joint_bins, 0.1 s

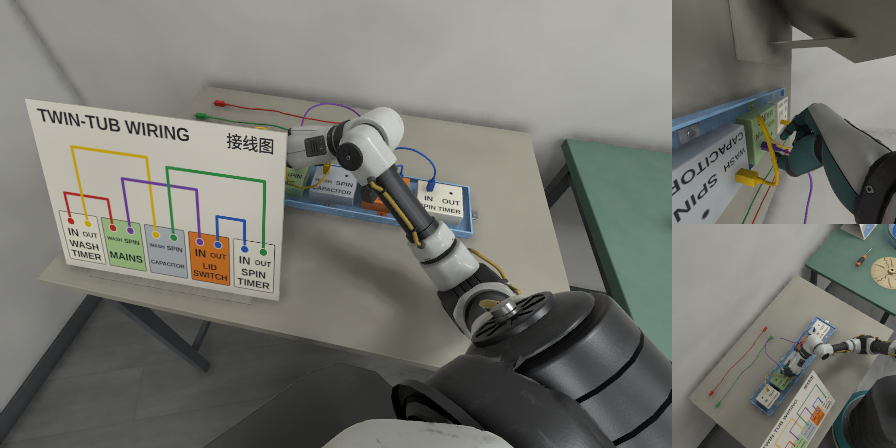R joints 16 32 116 52 -67 -70, 558 -294 86, 70 -19 -69, 30 95 4, 11, tips 16 28 124, 15 66 125, 6 42 71, -10 41 62, -21 38 57. Torso joints 315. Base. Camera 83 -48 557, 48 -36 -80, -56 -83 3

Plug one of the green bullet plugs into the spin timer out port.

135 132 133 128 122 150 31 128 128 128 128 128 128 128 128 128 128 128 129 128 128 128 128 128 128 128
